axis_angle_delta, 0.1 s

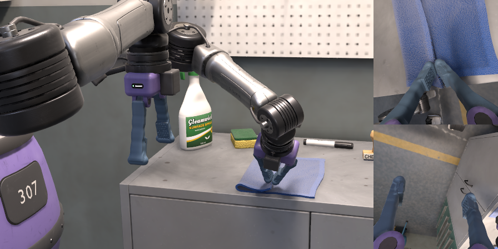R 374 49 221, 0 0 -100, 0 100 0, 100. L 492 454 35, -17 56 -81, 98 1 -20, 0. Camera 709 -754 485, -31 91 -26, 95 32 -3

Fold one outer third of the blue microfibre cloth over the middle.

right position: 0.0 0.0 0.0
left position: 0.4 -0.1 0.0; rotation: 0.03 -0.57 -0.82 0.2
